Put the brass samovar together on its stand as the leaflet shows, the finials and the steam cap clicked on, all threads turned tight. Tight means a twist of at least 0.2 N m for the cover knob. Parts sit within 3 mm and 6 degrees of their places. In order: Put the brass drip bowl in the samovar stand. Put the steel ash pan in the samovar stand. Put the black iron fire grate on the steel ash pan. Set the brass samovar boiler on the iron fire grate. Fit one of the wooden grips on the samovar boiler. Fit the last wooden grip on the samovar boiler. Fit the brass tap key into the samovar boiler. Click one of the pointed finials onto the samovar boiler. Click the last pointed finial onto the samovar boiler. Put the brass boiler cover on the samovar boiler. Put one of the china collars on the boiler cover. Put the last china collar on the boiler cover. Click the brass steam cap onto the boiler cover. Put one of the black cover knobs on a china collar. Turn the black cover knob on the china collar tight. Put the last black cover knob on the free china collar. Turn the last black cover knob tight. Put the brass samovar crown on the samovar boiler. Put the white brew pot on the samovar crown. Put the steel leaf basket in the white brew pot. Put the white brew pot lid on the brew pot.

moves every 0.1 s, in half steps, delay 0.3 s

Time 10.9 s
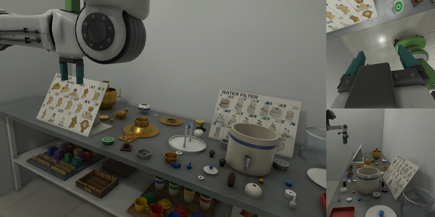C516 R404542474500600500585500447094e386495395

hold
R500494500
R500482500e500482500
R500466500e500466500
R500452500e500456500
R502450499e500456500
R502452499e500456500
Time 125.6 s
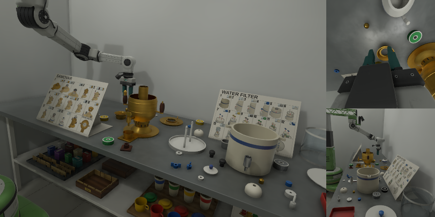C516 R448585594500600500588500453037e367516609

R498558536e508514487
R499544516e506514488
R499524503e503508493
hold
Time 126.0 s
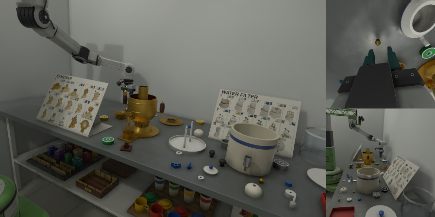C516 R447599610500600500588500453037e367519607

hold
hold
R495512493
R492526488
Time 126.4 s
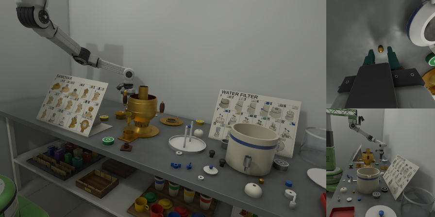C516 R446605612500600500588500453037e368521605

R493536490
R498536497
R499530498
R500520500
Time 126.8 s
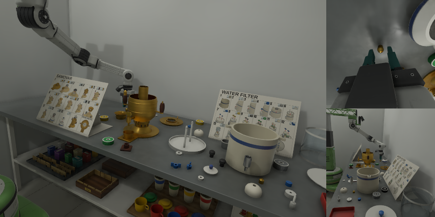C516 R445609610500600500588500453037e367523604

R500510500
hold
hold
R500498500500500500462
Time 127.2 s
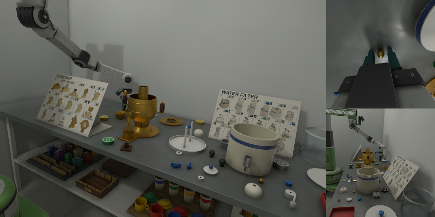C516 R445615610500600500588500453037e368526602

hold
hold
hold
hold
hold
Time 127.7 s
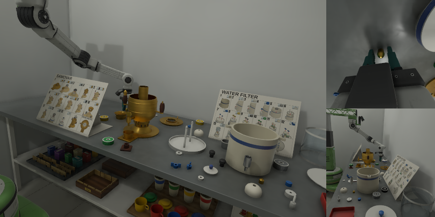C516 R445615610500600500588500453033e368526602

hold
hold
R502484499
R502468499
R500446500
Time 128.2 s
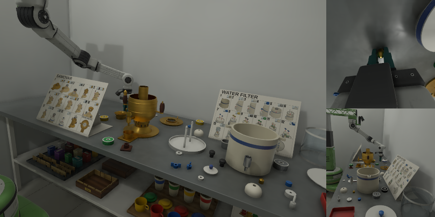C516 R445615610500600500588500453019e368526602

R498428501e485468527
R498418501e486462529
R500422500e490466524
R500438500e492474517
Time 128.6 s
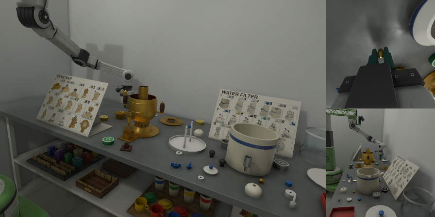C516 R445606610500600500588500453019e367524604

R500456500e496482512
R500476500
hold
hold
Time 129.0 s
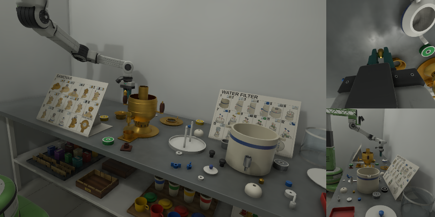C516 R445591610500600500588500453019e364516610

hold
B500498500
B500492500
B500482500
B500472500
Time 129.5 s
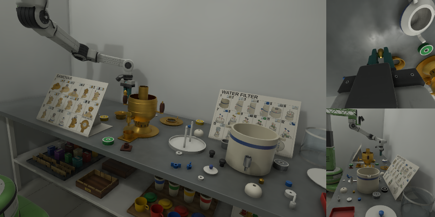C516 R445590610500600500588500453019e364516610

B500464500
B500457500
B500451500
B500446500
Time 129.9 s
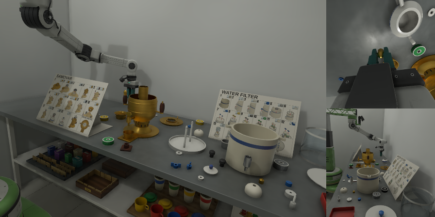C516 R454590605500600500588500453019e371516606

B500442500
B500440500
B500440501
B500442501
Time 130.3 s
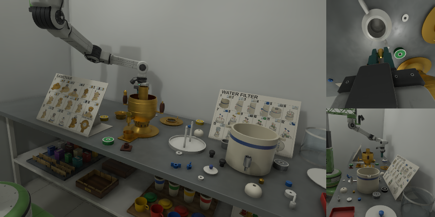C516 R474590595500600500588500453019e390516596

B500445500
B500449500
B500456500
B500463500
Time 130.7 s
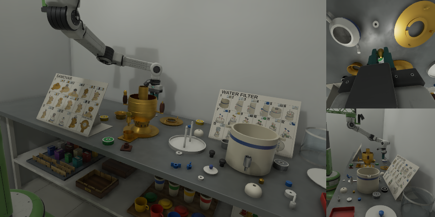C516 R497590582500600500588500453019e412516584

B500471500
B500481500
B500491500
hold
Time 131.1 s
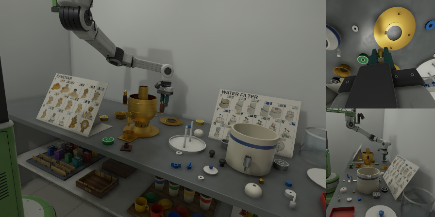C516 R513590574500600500588500453019e430516574

hold
R498484482
R495468460
R491452438
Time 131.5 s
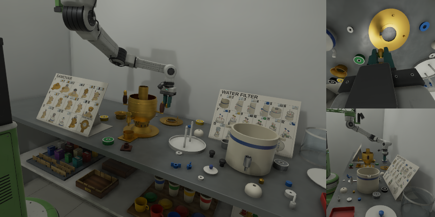C516 R516590572500600500588500453019e435516572

R490442425
R490434417e503482508
R489432413e510478508
R488432411
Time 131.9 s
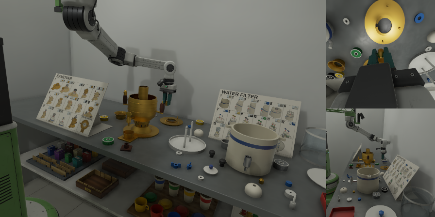C516 R515582562501600500588500453019e433515573

R489434413
R489436410
R487442407e536486492
R487456403e544490487
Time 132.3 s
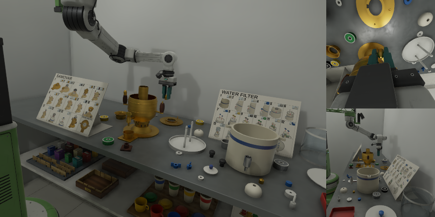C516 R512568544501600500588500453019e434511574

R487470400e550484485
R489484410e549478486
R490494429e539484486
R494514456
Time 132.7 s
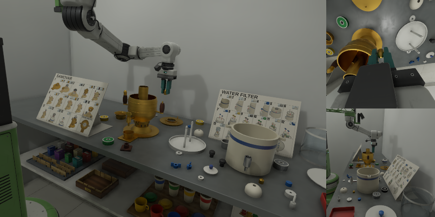C516 R509558524500600500588500453019e441509572

R498526479
R498520494
R499506498
R500500500
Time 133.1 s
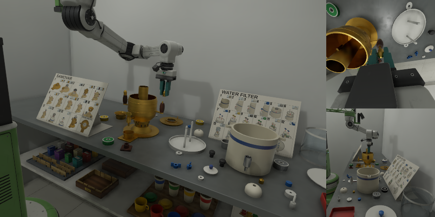C516 R508558511500600500588500453019e449507569

hold
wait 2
R494504499
R490510500
R493514500
